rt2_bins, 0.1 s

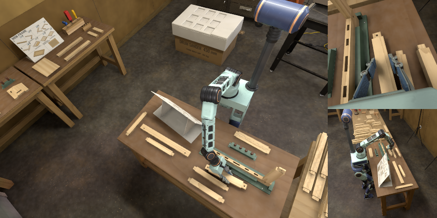R 535 243 42, -1 57 -82, 100 3 1, 44. Base. Camera 943 177 1353, -42 -37 -83, -53 84 -11

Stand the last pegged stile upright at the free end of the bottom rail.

0 130 127 141 127 126 130 192 128 128 128
